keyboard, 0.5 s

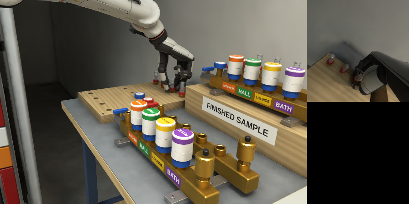R 79 289 974, 1 100 0, 87 -1 50, 16, tips 21 44 177, 34 83 178, 9 80 178, -14 57 94, -30 55 85. Base. Camera 1202, 1 34 94, 100 -2 0

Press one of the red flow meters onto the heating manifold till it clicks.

> x16 thumb 2 27 -9 index -2 -11 -4 middle -1 -7 -5 ring 0 0 -7 little 1 1 -7
